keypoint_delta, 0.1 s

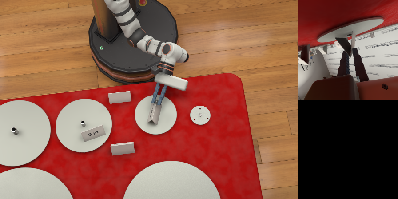R -21 1857 720, -32 34 -88, 94 0 -34, 13. Camera 1916, -2 93 36, 100 2 0

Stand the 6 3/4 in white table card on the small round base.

R500503500485500505517500494
